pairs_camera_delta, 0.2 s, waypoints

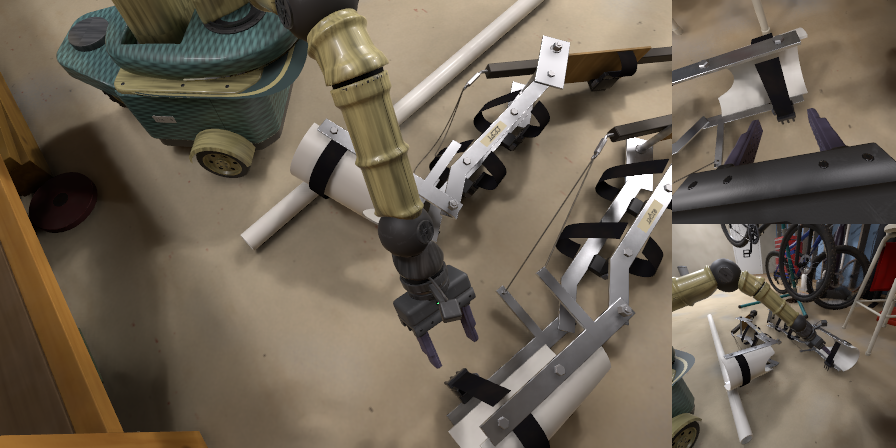R 186 194 664, 40 83 38, -84 50 -22, 64. Camera 871, -11 -43 -89

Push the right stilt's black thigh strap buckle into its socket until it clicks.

position x=+5 y=+21 z=+36 rotation rx=-0.5 ry=-0.4 rz=-1.6
